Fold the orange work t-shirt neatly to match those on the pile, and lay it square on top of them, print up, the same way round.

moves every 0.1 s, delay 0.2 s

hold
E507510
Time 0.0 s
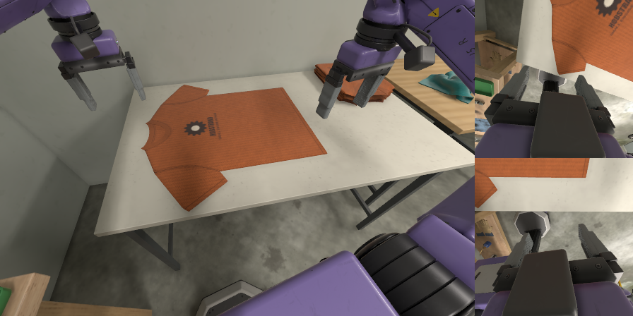C550 R556562339500600500593500538094e613549294 L432562346500600500593500538094e434521263 E477550

E524533
E544559
E554573
E547563
hold
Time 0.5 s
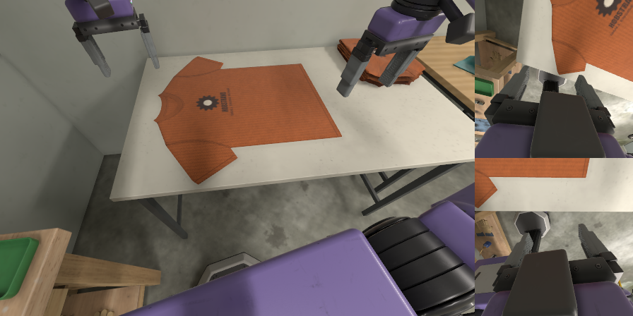C558 R568559335500600500596500528094e619547284 L444559355500600500596500528094e438518272 E484558

hold
hold
hold
hold
hold
hold
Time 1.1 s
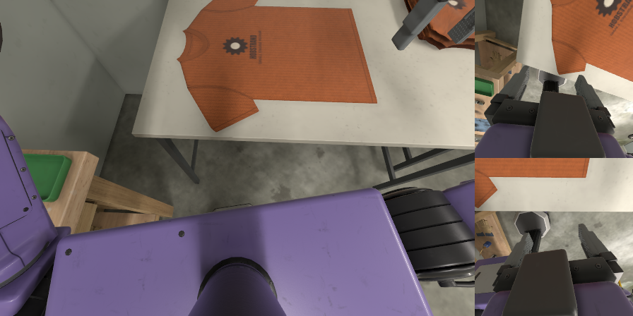C569 R580557328500600500599500515094e625544271 L461557364500600500599500515094e443516283 E491569

B503500496
B515500484
B531499468
R501502504 B544498454
L502504507 B549498449
B546498453
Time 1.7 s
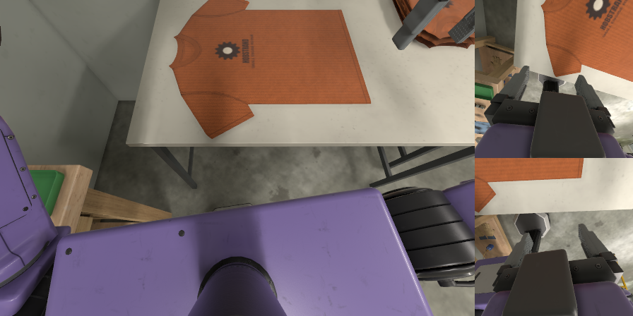C568 R580556328500600501599500515094e625544272 L461556365500600501599500515094e443516281 E491569

B535499464
B519500481
hold
R498497496 L497497495
hold
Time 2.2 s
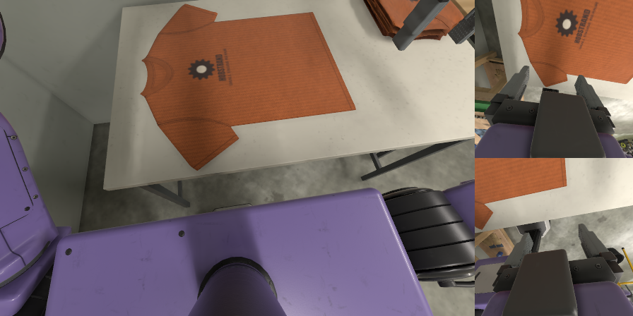C569 R580557328500600500599500515094e625544269 L461557364500600499599500515094e443516282 E491569

hold
L501502502
hold
hold
hold
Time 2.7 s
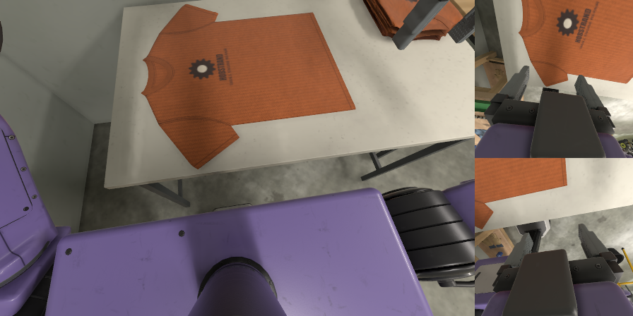C569 R580557328500600500599500515094e625544270 L461557364500600500599500515094e443516283 E491569

R500497500 L500497500
R500491501e500491500 L500491501e500491500
R500482500e500482500 L500483500e500482500
R499474499e500475500 L500474499e500476500
R500471498e499472499 L499471499e500477501
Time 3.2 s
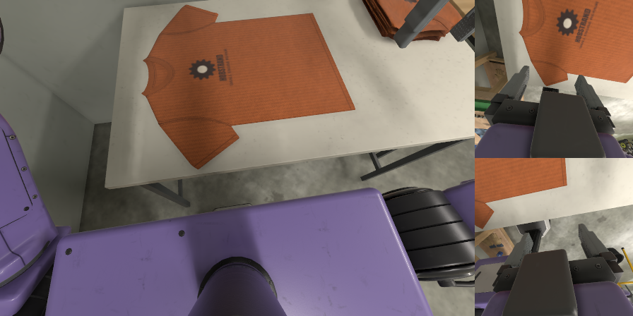C569 R580556328500600500599500515094e625545270 L461556364500600500599500515094e443517283 E491569

R500471499e499472499 L500471500e500477501
R500475500e500475500 L500475501e500476501
R500476501e500475500 L500476500e500476500
R500477500e500476500 L500477500e500476500
R500476500e500476500 L500476499e500476500
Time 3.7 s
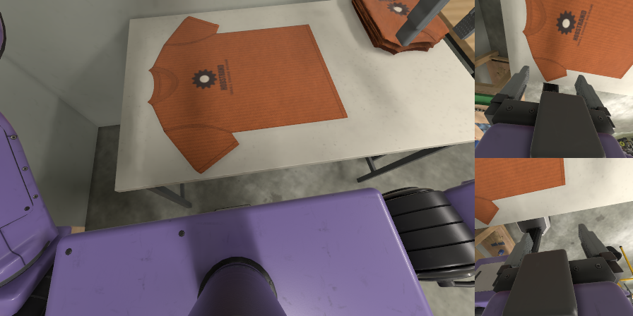C569 R580555328500600500599500515094e624544270 L461555364500600500599500515094e443517284 E491569

R499478499e501478500 L500478500e500476500
R500483500e502483501 L499483500e500475498
R500491500 Le500484499
L500497500
hold
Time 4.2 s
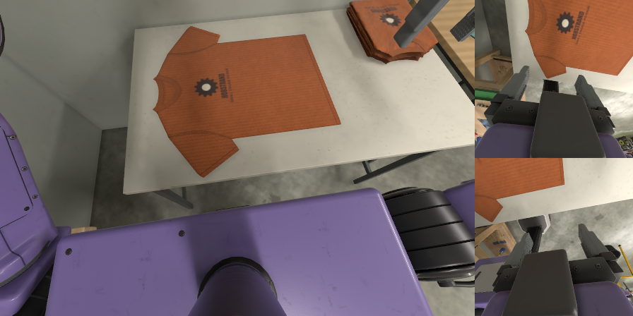C569 R580556328500600500599500515094e625545271 L461556364500600500599500515094e443517284 E491569

hold
hold
hold
E496492
E486470
E474443
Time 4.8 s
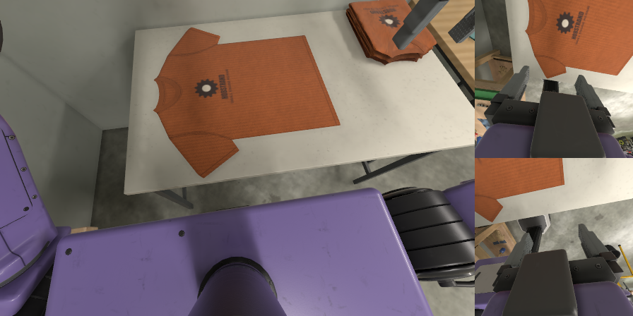C569 R580557328500600500599500515094e625544271 L461557364500600500599500515094e443516283 E491569

E467428
E470434
hold
hold
hold
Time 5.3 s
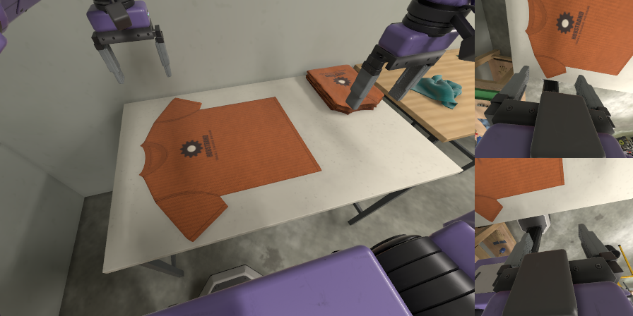C552 R568561333500600500596500527094e619549282 L445561353500600500596500527094e438520271 E484552

hold
hold
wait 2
R500509504500495500500 L497509498500505500500
R500518509500491500497 L495518496500510500497
R500525512500487500500 L493525494500513500500
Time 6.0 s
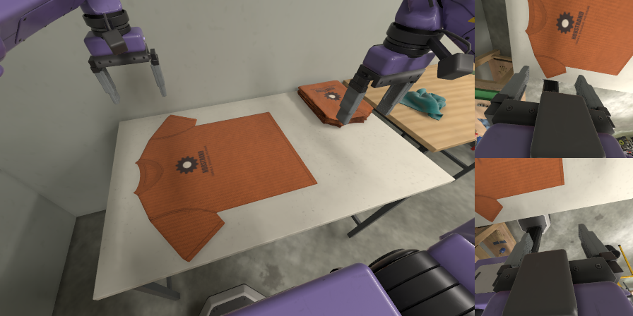C550 R566562334500600500596500529094e618549283 L442562352500600500596500529094e437521269 E483550

R500527514500486500496 L492527494500514500495
R500529514500485500500 L491529493500515500500
R500530515500484500497 L491530493500516500497
R501531515500483500500 L491531493500516500500
R501532516500483500500 L491533493500517500500
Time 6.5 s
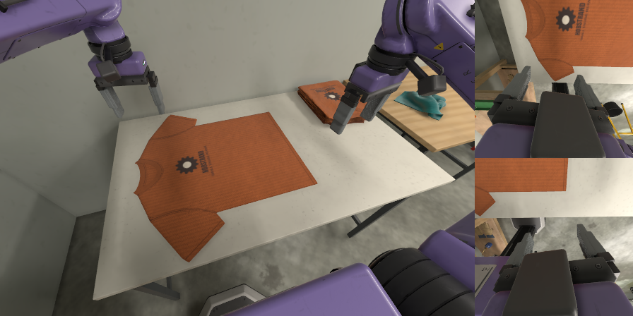C550 R566573339500600500588500547089e619556287 L439573349500600500600500510089e434518265 E483550

R501534517501482501500 L490534493500518500500
R500535518501482501495 L490535492500518500495
R500536518501481500500 L489536491500519500500
R500536518500481500500 L489536491500519500497
R500537518500480500500 L489537491500520500500
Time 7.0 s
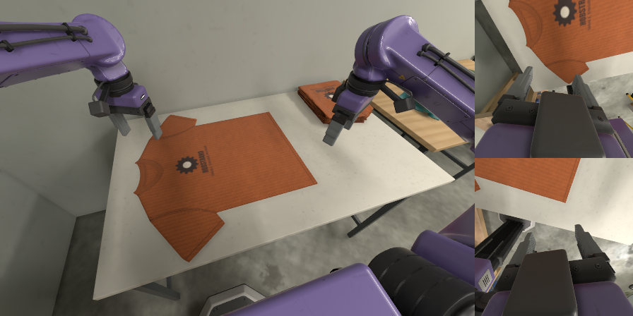C550 R567589347500600500571500570081e620562288 L435589346500600500598500481081e429517264 E483550

R501537519500480500495 L489537492500519500500
R501538519501480500500 L490538492500520500500
R501537519501480500497 L489537492500520500495
R500537518501480500500 L489537492500520500500
R500537518500480501500 L489537491500519500500
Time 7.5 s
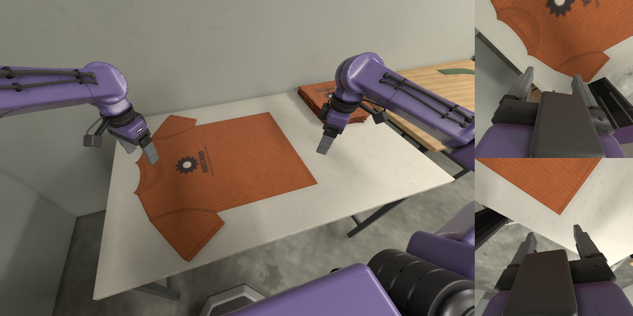C550 R567606356500600500545500589076e618564291 L430606342500600500587500451078e421519265 E483550

R500537518500481501500 L490537491501519500500
R500536518500481500495 L490536492501518500495
R501534517501482500500e492506512 L490535492500518500500e483515506
R500533517501482500497e492507512 L490533493500517500497e484516506
R500532516501483500500 L490532493500517500500e485515506
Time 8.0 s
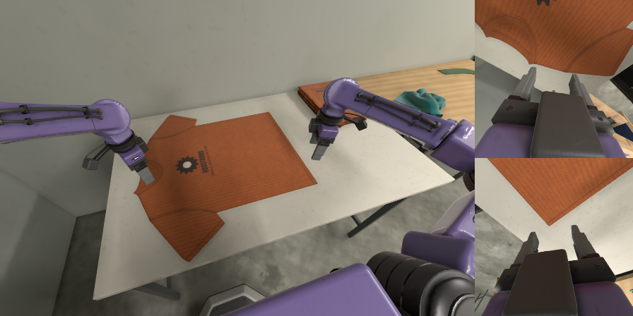C550 R567624364500600499515501599068e615565296 L425624338500600500567500426068e414525267 E483550

R500531516500484500500 L491531493500516500500e487515506
R501529515500485500500 L491530493500516501500
R501528514500485501495 L492528493500515500495
R500526513501486501500 L492526494501514500500
R500523512501487500500 L493524495500512500500
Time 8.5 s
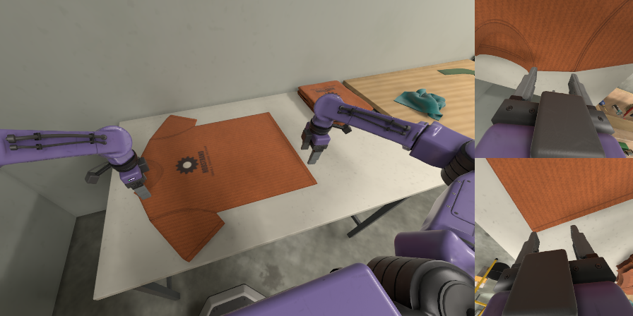C550 R568639372500600499487501599065e611568302 L420640335500600500545500410065e407532270 E483550

R500515508501492500500 L495516496500508500500
hold
hold
hold
hold
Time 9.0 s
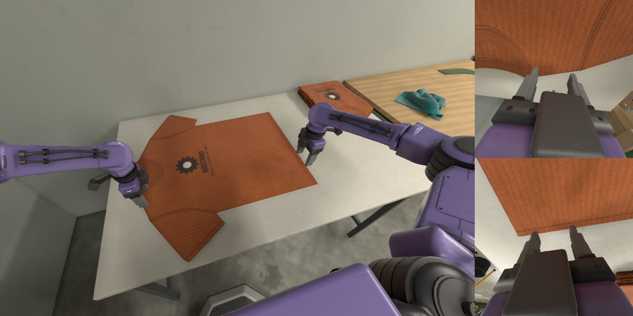C550 R568649377500600500471500596060e607570306 L418649333501600500529500404060e404537272 E483550

hold
R499502500 L500502500
R500505500 L500505500
R500510500 L500510500
R500514500 L500514500
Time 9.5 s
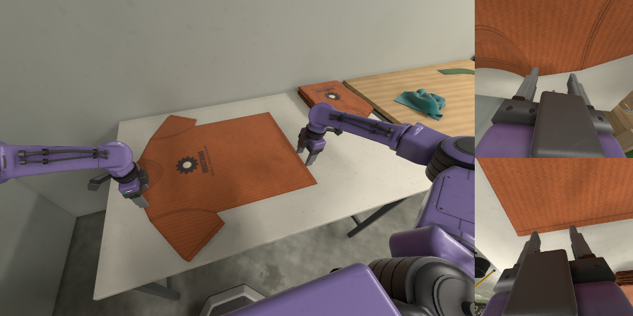C550 R568649377500600500471500596060e607570306 L418649333500600500529500404060e404537272 E483550

R499518501 L500518500
R499520501 L500520500
R500520501 L500520500
R500517500e497508503 L500518499e501507504
R500513500 L500513499e501508504
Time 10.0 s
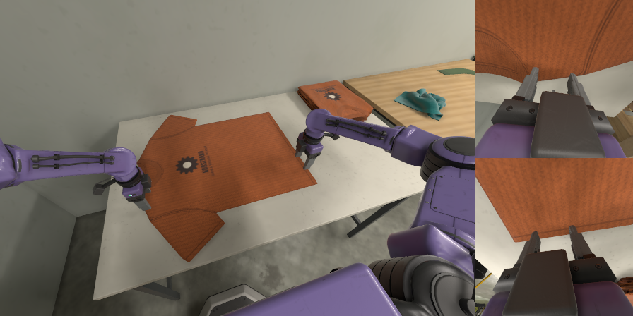C550 R567656377500600500471500596060e606572308 L418656333500600500529500404060e404541275 E483550

R500509500 L500509500e500506503
Le500503501
hold
hold
hold
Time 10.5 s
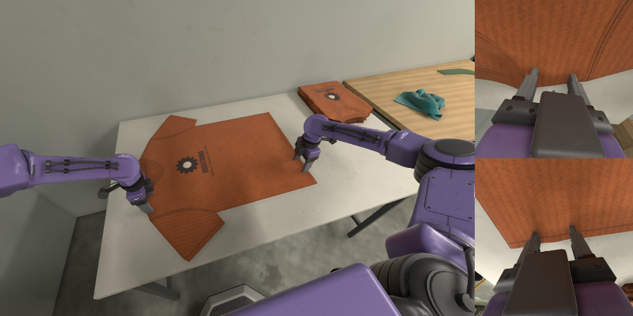C550 R567660378500600501471499596060e605574310 L418661333500600501529500404060e405545277 E483550

R500504500 L500503500
R500502500499500500493 L500502500500500500492
hold
hold
R500502500500500500500 L500502499499500501503
R501502500500500500496 L500502500499500501497
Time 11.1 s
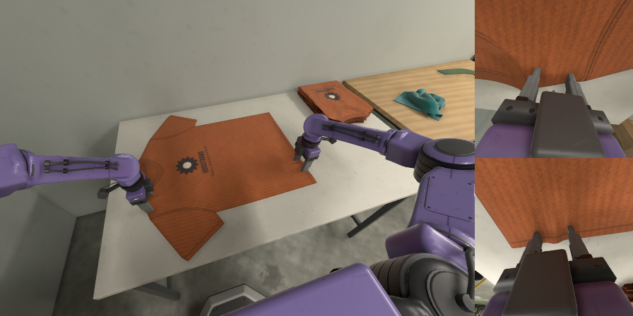C550 R567660378500600500471500596053e604574309 L418660333500600501529501404052e405544277 E483550

L500502500
hold
hold
R500502500500500500494 L500502499500500500493
hold
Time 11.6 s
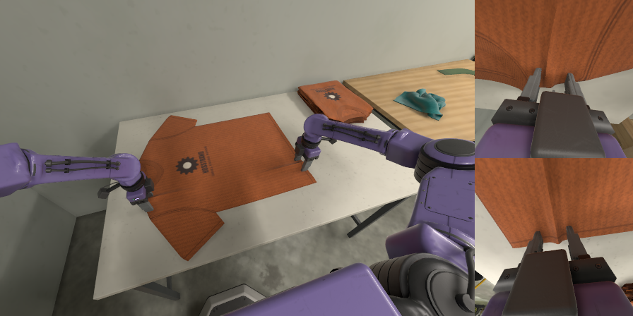C550 R567660377500600500471500596049e605574309 L418660333500600500529500404049e405544277 E483550

hold
L500502500499500500503
R501502500500500500495 L500502500499500500497
hold
L500503499500500500500
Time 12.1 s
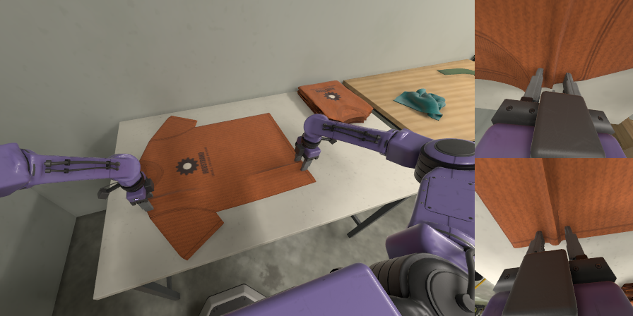C550 R567660377500600500471500596043e605574309 L418660333500600500529500404045e405544277 E483550

hold
hold
hold
R500502500499500500493 L499502500499500500492
hold
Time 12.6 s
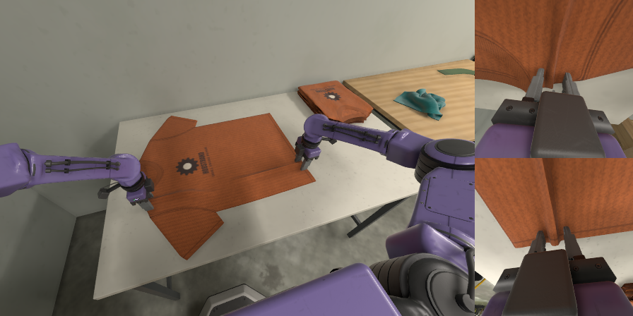C550 R567660377500600501471499596038e605574309 L418660333500600501529501404039e405544277 E483550

hold
hold
R500502500500500500494 L500502499500500500495
hold
hold
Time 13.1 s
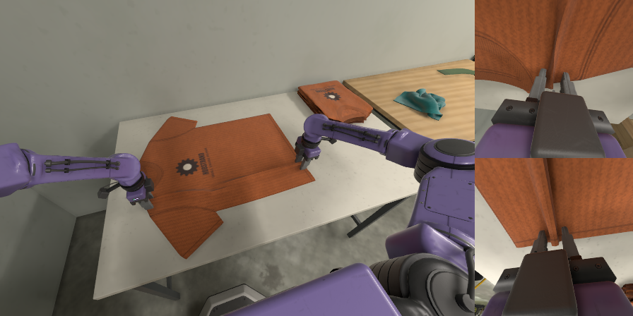C550 R567660377500600500471500596031e605574309 L418660333500600500529500404031e405544277 E483550

hold
R501502500500500500494 L500502500499500500493
hold
hold
hold
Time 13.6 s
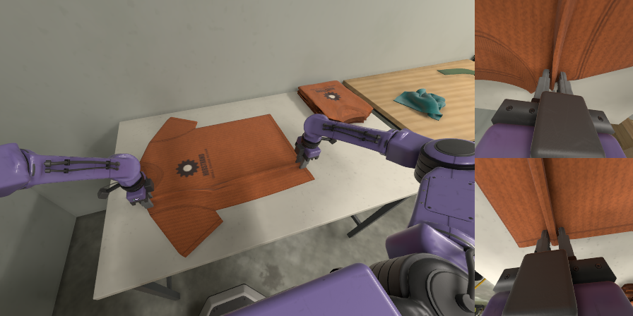C550 R567660377500600500470500596020e605574309 L418660333500600500529500404020e405544277 E483550

R500502500499500500493 L500503499500500500494
hold
L499502499
hold
R500502500500501500493 L499502499499500500493
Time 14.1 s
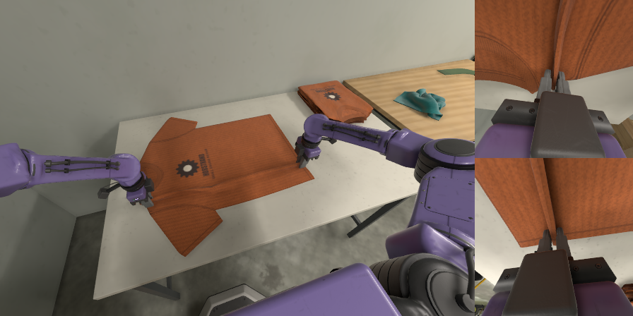C550 R567660377499600500470500595014e605574309 L418660333500600501529501404014e405544277 E483550

R501502500500500500493 L500503499499500500493
hold
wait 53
R500499500 L500499499
R500496500 L500495499
R500493500 L500492500
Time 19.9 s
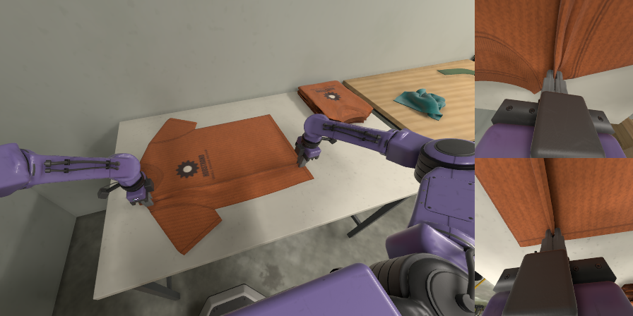C550 R567660378499600500470500595005e605574309 L418660333500600500529500404005e405544277 E483550

R501490500 L499489500
R500484500501500500500 L499484500502499500500
R500479500503500500500 L499479501503500501500
R499474501504500501500 L500474501503500501500
R500471501504501501500 L500471501503500501500
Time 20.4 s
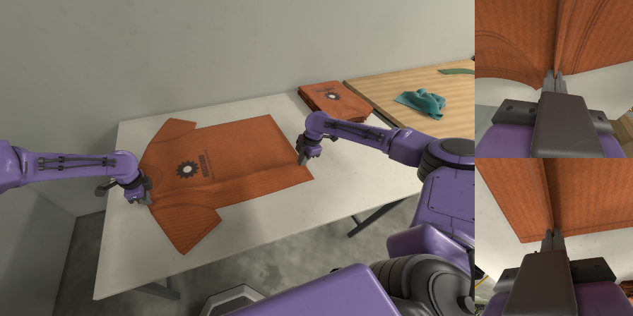C550 R568656377499600500470500595005e606572308 L418656333500600500529500404005e405541275 E483550

R500467502504500501500 L499467501504500501500
R500465502504500501500 L498465502505500502500
R499462502504500502500 L498462502505500502500e499478480
R499460502505500502500 L499461502505500502500
R500459503505500502500 L500459502505500501500
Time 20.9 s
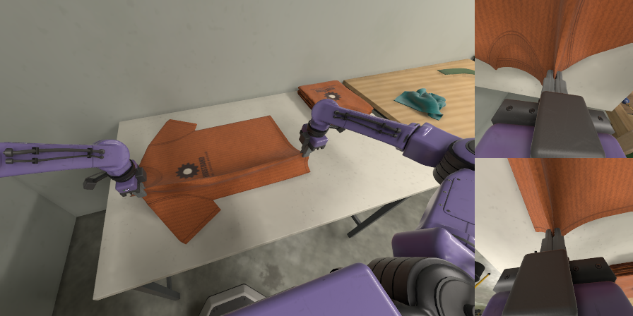C550 R567642378498600507470493595005e610569303 L417642333498600507529507405005e405531268 E483550

R500458503505500501500 L499458502505500501500
R500458503505500501500 L499458501505500502500
R499458502506500502500 L499458502505500502500
R499458502506500502500e505497493 L499459502505500502500
R500459502505500502500e503499496 L499459502505500502500
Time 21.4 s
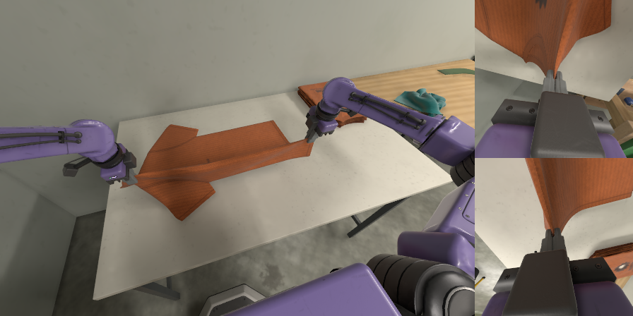C550 R567623379495599515471484594005e613565299 L417623334495599516529516406005e405521258 E483550

R500461502504500501500e501497498 L499460502505500502500
R500463502505500501500 L499462502505500501500
R499465502505500501500 L499466502504500501500
R499468502504500501500 L499468501504500501500
R500471502503500501500 L499471501504500501500
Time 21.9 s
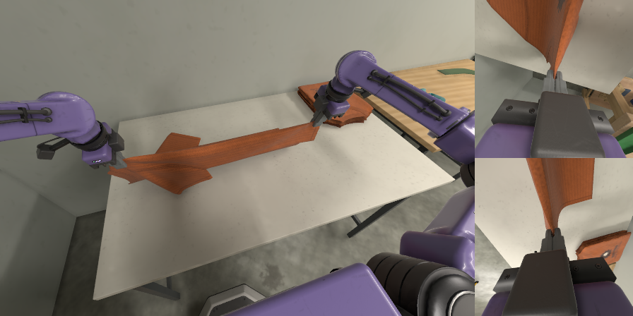C550 R567604380493597524472475593005e615564297 L416604335493597524528525407005e407514248 E483550

R500475502503500501500 L499475502503500501500
R500484501 L499485501502500501500
hold
L500499500
hold
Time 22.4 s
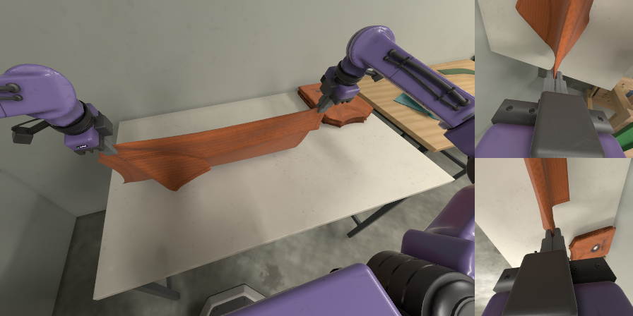C550 R567591381491595529472469591005e614561296 L416591336491595529528531409005e408511242 E483550

hold
hold
hold
hold
hold
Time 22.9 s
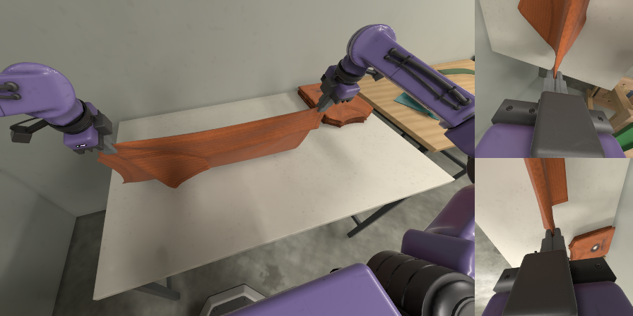C550 R567591381491595529472469591005e614561296 L416591336491595530528531409005e408511241 E483550

hold
hold
hold
hold
hold
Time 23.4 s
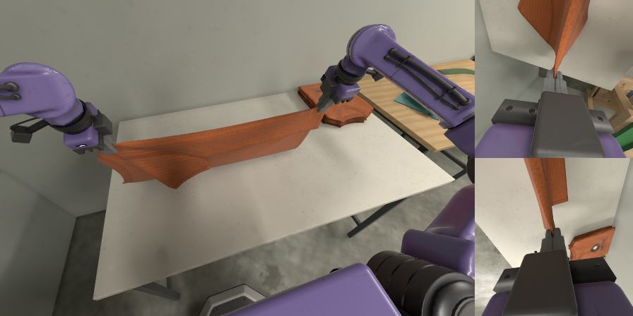C550 R567591381491595529472470591005e614561296 L416591336491595530528531409005e408511242 E483550

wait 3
R500493500501500500500 L499493500501500500500
R500486500502500501500 L499487500
R500479500503500501500 L500479500502500501500e498498491
R500476500503500501500 L500476499503500501500e499497490
R500472500503500501500 L500471500504500501500
R500468500504500501500 L499469500504500501500
R500465500504500501500 L500465500504500501500
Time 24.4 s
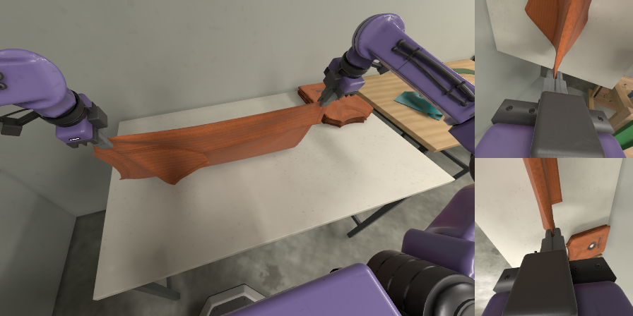C550 R567585381490594532472466590005e614560296 L416585336490594532527533410005e407511239 E483550

R500463501504500501500 L500463500504500502500
R499461501504500501500 L500461500504500502500
R500459501505500501500 L500459501504500502500e498499491
R500458500505500501500 L500459501505500501500e490503493
R500458501505500501500 L499459501505500501500e485507495
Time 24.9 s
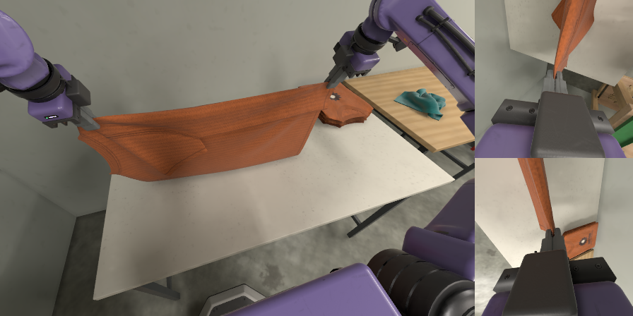C550 R567568382488592538473460588005e613555297 L416568337488592538526540412005e409508233 E483550

R499460500505500501500 L498460500505499501500e485507498
R499461501505500501500 L498461500504499501500e486508501
R500463501505500502500 L499463501504500502500e489506502
R500466501504500501500 L500466501504500502500e493505503
R501470500504501501500 L500470501504500501500e494504503
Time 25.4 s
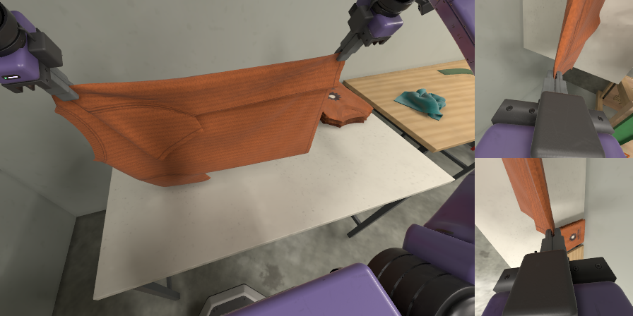C550 R567549382486588545474453584005e609548298 L416549337487588545526547416005e404511231 E483550

R500473500503501501500 L500473500503500501500e495504504
R500476500503500501500 L499477500503500501500e494505505
R499481501 L499481500e495505505
R500489500502500500500 L500489500e496504504
R500495500 L500495500501500500500e498501502
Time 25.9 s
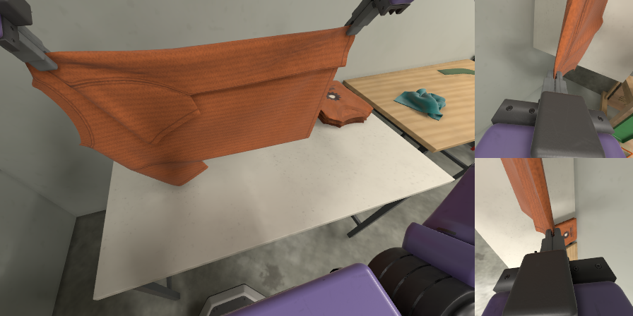C550 R567535382485585550475448582005e605543299 L416535337485585550525552418005e400513233 E483550

hold
hold
hold
hold
hold
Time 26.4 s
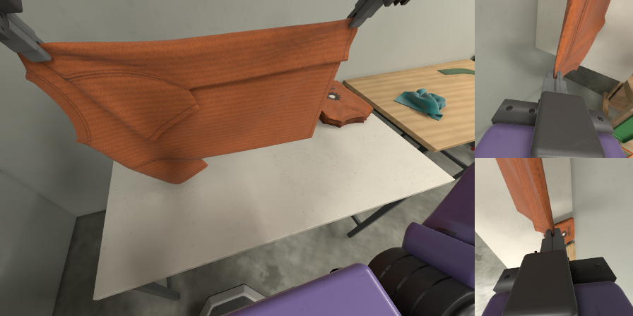C550 R566532382484585551475447581005e604541299 L416532337485585551525553419005e399514234 E483550

hold
hold
hold
hold
hold
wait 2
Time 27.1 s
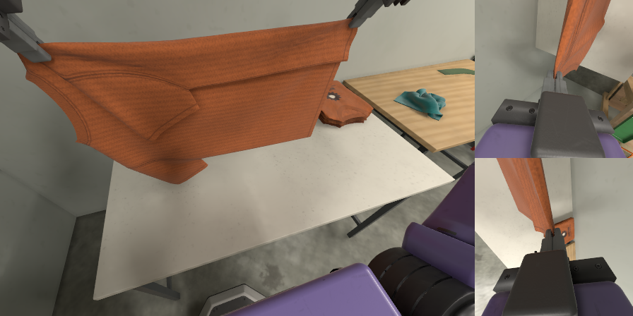C550 R567532382484585551475447581005e604541299 L416532337485585551525553419005e399514234 E483550

hold
R499505505 L499505505501500501500e496505505
R497510510501500501500 L497510510e491509509
R495515515502500501500 L495515515502500501500e491510510
R495516517503500501500 L494516517503500500500
R495518517503500500500 L494517517503500501500
R495518516503500501500 L494517516503500501500
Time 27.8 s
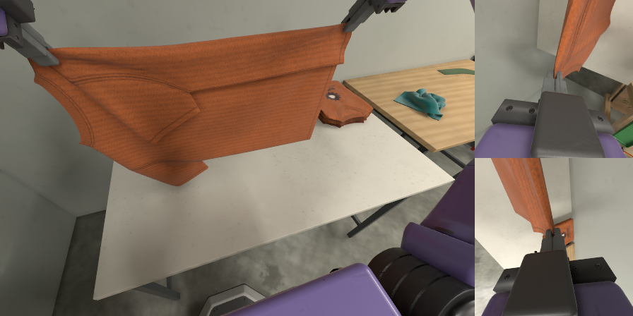C550 R565536386484584552476445580005e605543300 L415536341484584552524555420005e397516237 E483550

R494519517503500501500 L494519517503500501500
R494520519503500501500 L494520520504500501500
R493522521504500501500e499510508 L493522521504500501500
R493522522504500501500e499512507 L493523522504500501500
R493523523504500501500 L493523522504500501500
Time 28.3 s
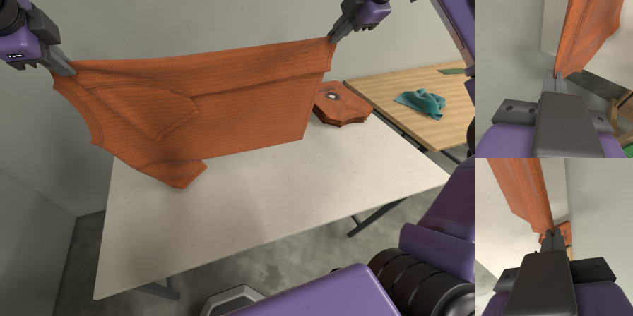C550 R563545395483581556476441578005e605547302 L412545350483581556524559423005e395519241 E483550

R493523523504500501500 L493523523504500501500
R493524523504500501500 L492524523504500502500
R493525523504500502500 L492525524504500502500
R492525524504500502500 L492525524504500501500
R492525525505500501500 L492525525504500501500
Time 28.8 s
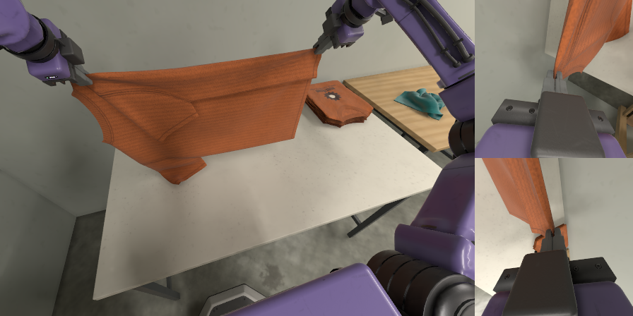C550 R559556406482577561477437574005e603551305 L409557361481577561522564426005e394522247 E483550

R492525525505500501500 L492525525504500501500
R492525524504500501500 L492525525504500501500
R493525524504500501500 L492525524505500501500
R493525524504500501500 L492525524505500502500
R493524524504500501500e490512511 L492524523504500502500
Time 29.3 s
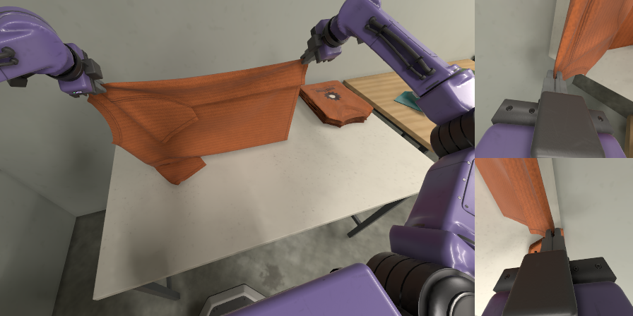C550 R556569418480573565478432570005e601554309 L405569373480573565521568430005e395527255 E483550

R493524523504500502500 L493523523504500501500
R493523523504501502500 L493523523504500501500
R494523522504501501500 L493523522504500501500
R493521521504500501500 L493521521504500501500e504517517
R494520520504500501500 L493520520504500501500e504517516
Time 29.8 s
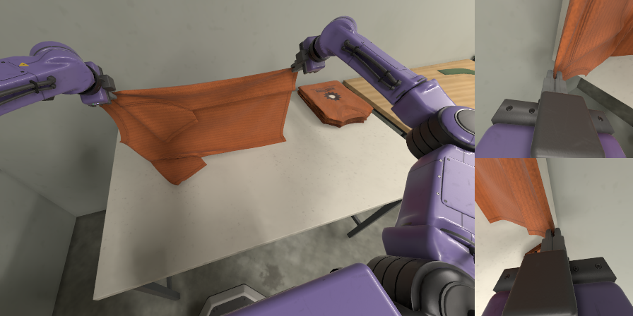C550 R552581429478569570480427566005e596559314 L402581384479568570520573434005e397533263 E483550

R494519519504500501500 L493519519504500501500e504516515
R494519518504500501500 L494518518504500501500e505514515
R495517517 L494518517503499501500e506515514
R495516516503500501500 L495516516503499501500
R495515515 L495515515503500501500
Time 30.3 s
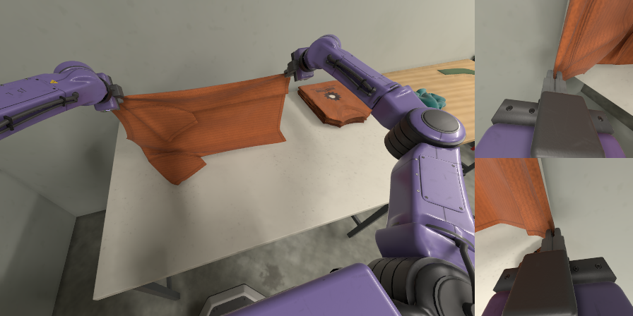C550 R549590438477564573481423561005e589563319 L399590394478564574519577439005e399540270 E483550

R496513513503501501500 L496513513
R498508508 L497508508
hold
hold
hold
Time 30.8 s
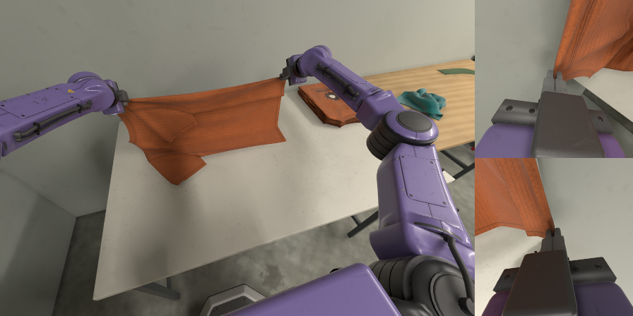C550 R547596444477561575482421559005e583567322 L397597399477562575518578441005e402547275 E483550

hold
hold
hold
L500500500
hold
